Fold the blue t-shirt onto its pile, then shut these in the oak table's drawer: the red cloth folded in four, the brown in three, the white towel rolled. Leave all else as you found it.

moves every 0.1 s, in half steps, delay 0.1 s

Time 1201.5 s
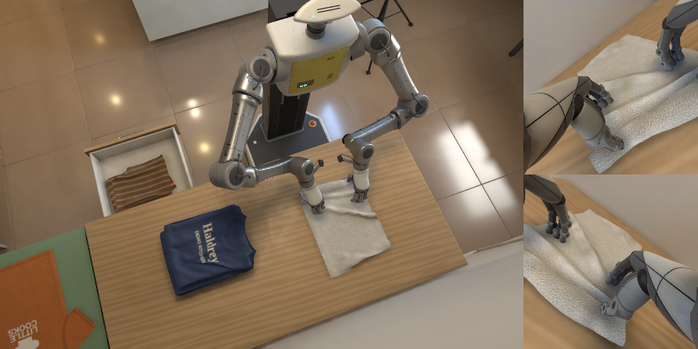C570 R561910362508600503541500409040t514523634i524576635m507582635r488579632e472817363 L602910375491600500476498597075t511495634i525404635m507404635r489409631e666867459

Rt500499500m500497500
R502498502500500500500r500498500 L500498504
R503488504502500500500 L498488504m500501500r500497500
R507478505504500500500r500499500 L498480502t500499500m499500500r500494500
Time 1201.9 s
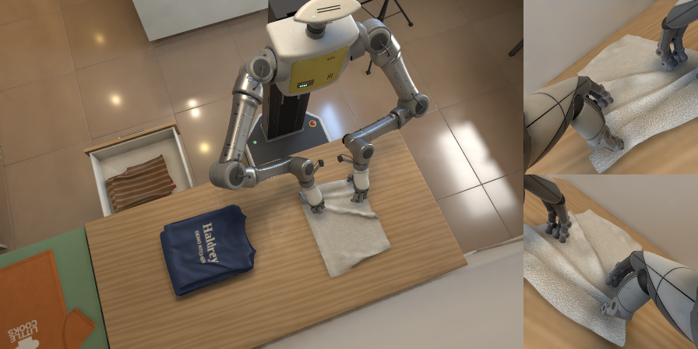C570 R561910362508600503541500409038t514523633i524575635m507579635r488573632e472817363 L602909375491600500476497597075t511495634i525404635m507404635r489409631e666867459

R507474505i501502500r500505500 L496474502498500500500t500501500m500501500r500499500
R505478507t500503500i501499500m500497500r500501500 L495480507t501497500i500503500m500504500r500506500
R499490512t501504500m500495500 L495490511t501494500i500507500m500507500r500511500
R496496516e504496498 L494496513498500500500t502490500i500510500m500510500r500512500
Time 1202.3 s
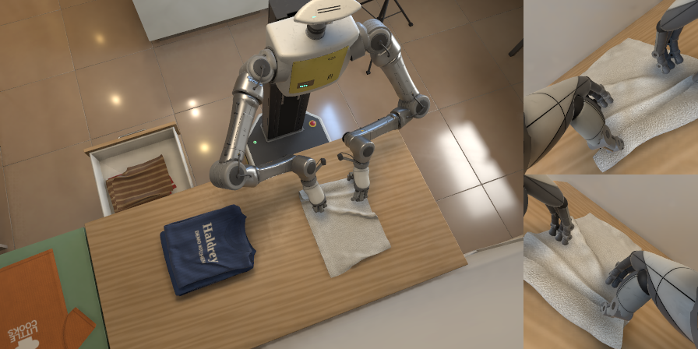C570 R563905363508600505541502409038t514523634i525576635m507578635r488575632e472814362 L601905376491600500476498597074t511495634i525404635m507405635r489408631e667866458

R496498518498500500500t501503500 L496498514t502489500i500511500m500511500r500511500
R496498518t500504500i499498500 L496498514t502489500i500511500m500511500r500511500
R494500517498500500500t500500501i500500501 L496498514498500500500t502490500i500511500m500511500r500505500
R494498515498500500500t499500500i500501500 L494498513t502490500i500505500m500505500r500504500
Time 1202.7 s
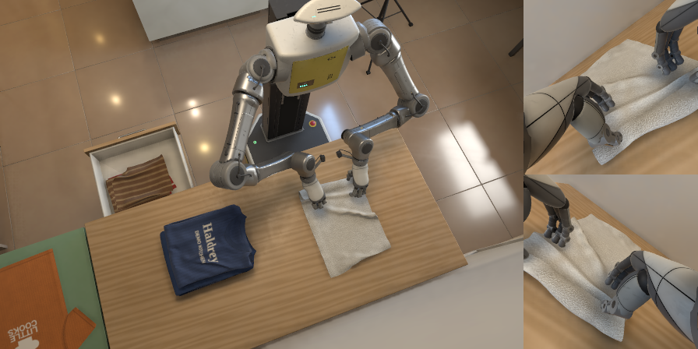C570 R562905366508600504541501409030t515527634i525573635m507574635r488574632e472815362 L600905378491600499476499597049t513483634i525417636m507418635r489422631e666867460

R494498515t500508498i500496499m500497499 L494498515498500498500t501492500i500505500m500505500
R494498515498500500500t500501500i500499500m500499500 L496498516498500498500t500497500i500504500
R494498517m500500501 L496498514t500501500i500501500m500501500
R494498517498500500500i500502501 L494498513498500500500t500495499i500504499m500502500e504498502
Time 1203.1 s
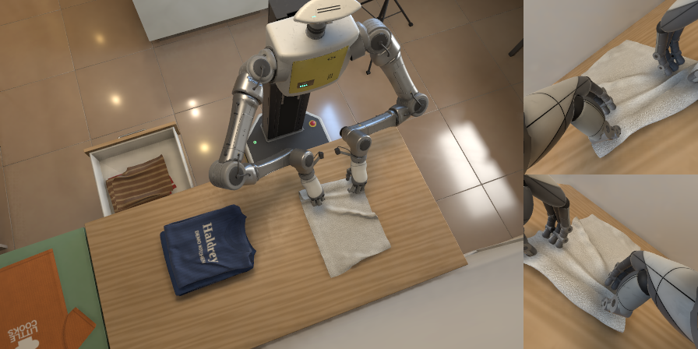C570 R561904369508600503541499409023t516532633i525571635m507572635r488574632e471816362 L599904381492600497475501597031t515473634i525425636m506426635r489426631e666868462

R496500516498500500500m500501500 L494498513t500499500i500501500m500501500
R496498516498500500500 L496498514498500500500t500497500i500503500
R494498517498500500500 L496500514t500493498i500505499m500502499
R494498517 L496500516498500500500t500501500i500499500m500499500
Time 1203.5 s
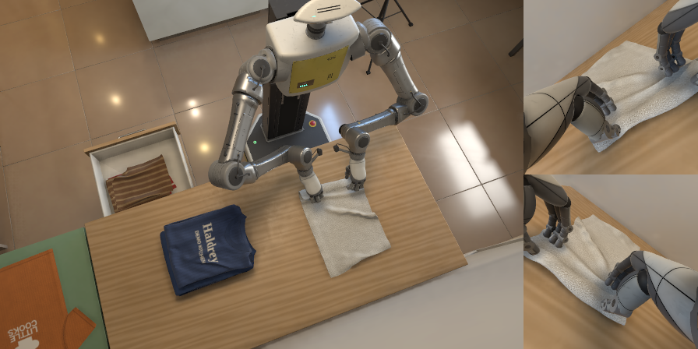C570 R560904372509600502541498409028t515528634i525573636m507573635r488574632e471818363 L598904383492600496476502597028t515472634i525427635m506427635r489426631e666868463

R494498515498500500500e502502500 L494498515i500498500m500499500
R496498516498500500500e500504500 L494498513498500498500
R496498516498500500500e500508502 L496498514
R497498512e500504500 L497498510498500500500
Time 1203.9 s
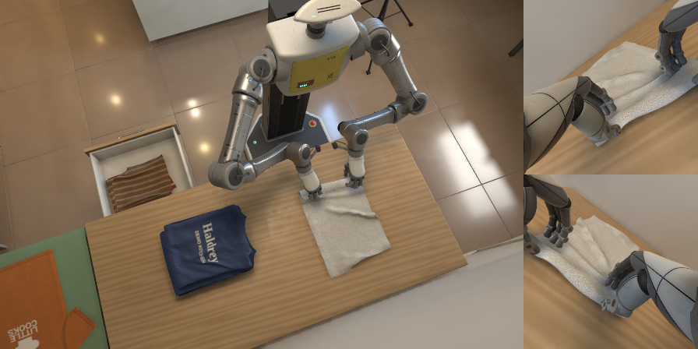C570 R558904376509600500541497409028t515528634i525573636m507573635r488574632e470820364 L597904386493600494475504597029t515472634i525427635m506427635r489426631e666869465

hold
R500500504
hold
Ri500499500r500499500
R500504502498500498500t500503500i500497500m500497500r500497500 L500502504t500497500i500503500m500503500r500504500
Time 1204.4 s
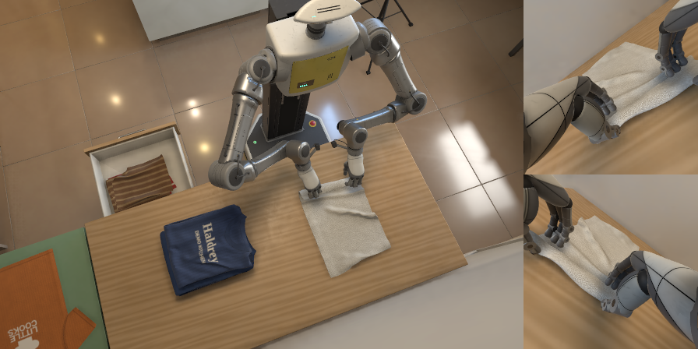C570 R558904377509600500541496409028t515528634i525573636m507573635r488574632e471821364 L597904387493600494475504597029t515472634i525427635m506427635r489426631e666870466

R500510502496500498500t500504499i500497499m500499500 L500510504496500500500t501496500i500504500m500504500
R502516504496500500500t501510498i500495499m500498500 L500516504494500497500m500504500r500504500
R502516504496500500500t500501500i500499500m500498500 L499518506i500501500m500501500
R502514504t500503500i500498500 L500514504498500500500t500493498i500503499m500501499
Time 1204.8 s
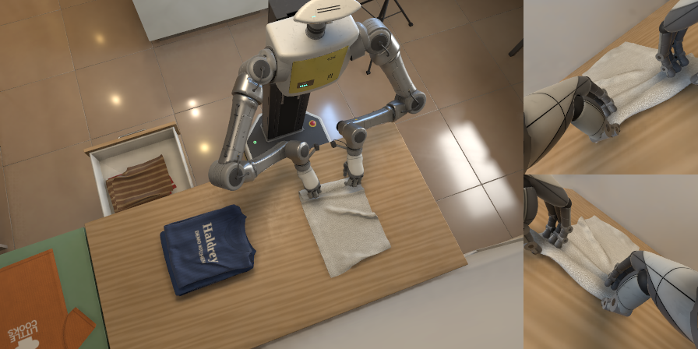C570 R558906377510599498541494409022t516533633i525569635m507572635r488571632e471823364 L597906387494599492475507597022t515469634i525430635m506430635r489430631e665871467

R500512502t499496501i500501500m500499500e506504501 L500512502t500499500i500501500m500501500
R500510500i500501500 L500510502t500498500i500502500r500503500
R500510502r500499500 L500510502t500494499i499504499m500503500r500505500
R500508504t500503500i500497500m500497500r500496500 L498508502t500500501i500501501m500502501r500503500
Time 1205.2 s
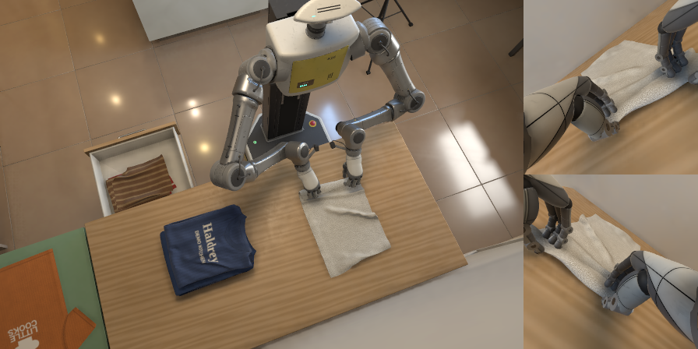C570 R558909377510599497541493409020t516533634i525569635m507570635r488571632e472825365 L597909388494599491476507597018t516466633i525432635m506431635r489431631e665872469

Rm500496500r500496500 L497506506t500499501i500503501m500504501r500502500
R497504506500500500500r500496500 L499506508500500500500t499500500i501500500m500500501r500502500
R497504508498500500500i500499500m500501501r500496500 L499506508498500500500t501491497i500505498m500503499r500504500
R497504508t500506498i500497499m500499500r500496500 L497506508t501484495i499509497m500505498r500505500
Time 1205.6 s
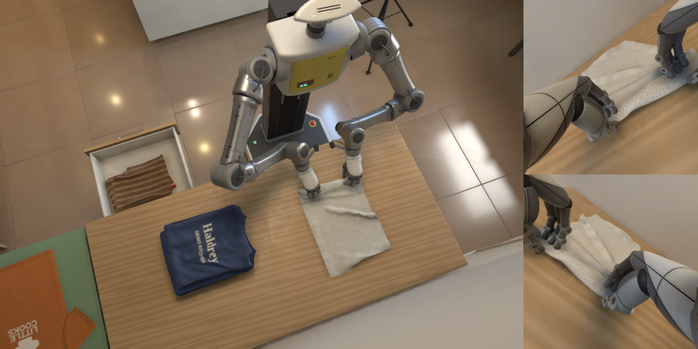C570 R558910377510599496541492409015t516535634i525567635m507567635r488567632e472826365 L597910388494599490476508597014t516464634i525434636m507434635r489435631e665872470

R497504508498500500500t500501501i500498501m500498501 L497506506500500500500t501485495i499509497
R497504508t500502501i500497501m500496501r500494499 L497504506498500500500t500489497
R497504508498500498500t500501501i500497500r500494499 Lt500492497
Rt501504500i500494499m500495500r500494500 L500506504498500500500t500493498
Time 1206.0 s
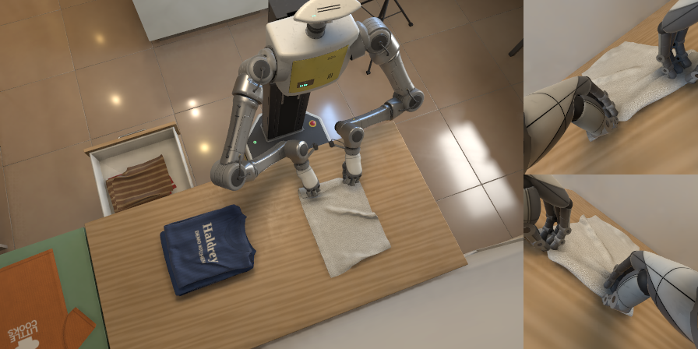C570 R558910378511599494541490409012t516537634i525565636m507565635r488563632e471827366 L596910389495599488476511596000t518455631i524442633m507436634r489438632e664873471

R497506506498500500500t501505500i500493500m500495500r500495500 L499506506t500494498m500503500
Rt501505500i500495500m500495500r500495500 Lt500494498
R499506506t501506500i499493500m499500500r500494500 L500504504500500500500t500493498i499502500m500504499
Rt501507499i499491498r500495500 Lt500494498i499503500r500503499
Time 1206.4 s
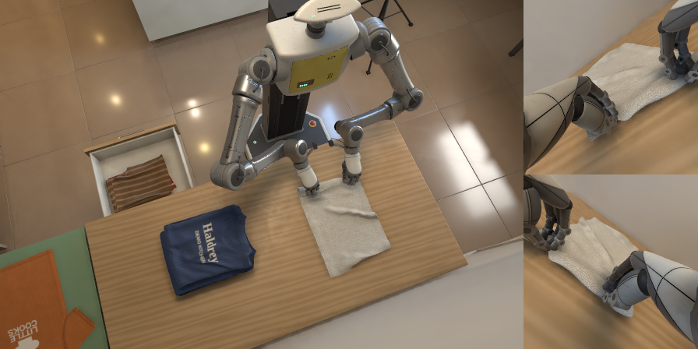C570 R558910379512599492541487409006t517539635i526561637m507562636r488557632e471829366 L596910389495599486476512596000t518453631i524442632m507436635r489438632e664873472

Rt501508499i499491498 Lt500494498m500505499
R498504502506500503500t501508499i499495498 L500504502506500501500t500493497i500504499r500503499
R498500500514500504500t501510497i498493498m500498500r500499499 L500500500514500504500t500493498e505490478
R500498498517500506500t502516494i498490496m500496498r500498499 L500498498517500506500t500493497m499506498r500503500
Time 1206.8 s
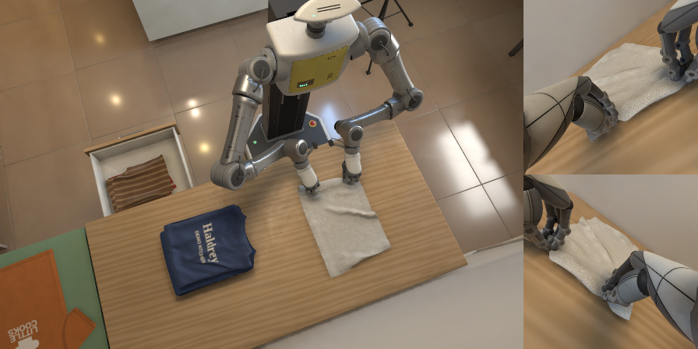C570 R558909379511599493541489409000t517543636i525557636m506562635r488553632e471828366 L596910389495599487476511596000t518452631i524442633m507436635r489439632e664873471

R500496496519500506500t502519492i497487495m500494498e505466489 L502496496519500506500t500492497
R500494498519500506500t502516493 L502494498519500506500t500492497i499504499
R500492498517500506500t501515493 L502492498517500506500t500492497
R502492498511500505500t501515494 L500492498513500506500t500492497i499505498r500502499
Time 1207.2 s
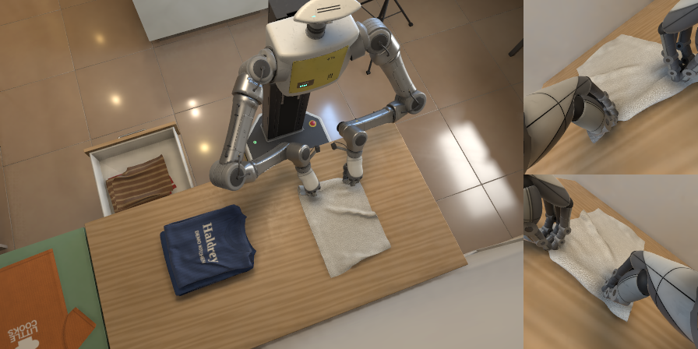C570 R558909379507600507541503409000t518549634i525556636m506558634r488552631e471822364 L596909389491600501476497597000t518452631i524442634m506440634r489441632e666870466

R500494500506500503500t501515494 Lt500492497i499506498m500502500
Rt501515494 Lt500492497
R500498502t501515494 Lt500492497
Rt501515494 Lt500492497r500501500
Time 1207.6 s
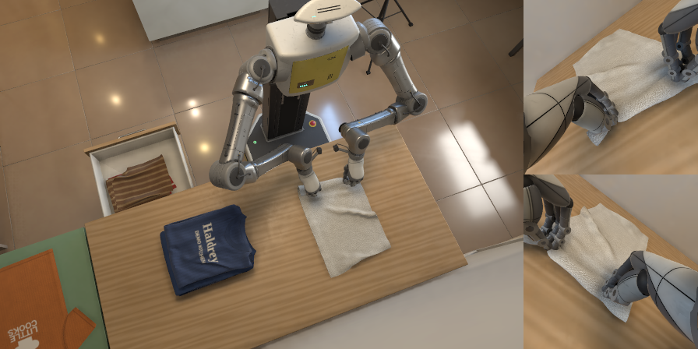C570 R558908378505599513541509409000t518549634i525557636m506557634r488551631e471818363 L596908388488599507476490597000t518451631i524441634m506442634r489443631e666869464

Rt501515494 Lt500492497i499507497m500501499
Rt501515494 Lt500492497
Rt501514494i497487495 Lt500492497
R500496500498500500500t500506497i499494498m500504501r500506501 L500496496498500498500t499500499i500500499m500495501r500495501
R500494496496500498500t498489500i501509501m500509501r500515501 L501494492496500498500t497515502i501489501m501486502r500484501
R502494496494500497500t496479501i500515499m500514501r500519500 L501494490494500499500t496525503i500486501m500482502r500480501
R502496496494500499500t497480501i500518499m501514501r500519500 L501496490494500499500t496524502i500482501m500485501r500486499
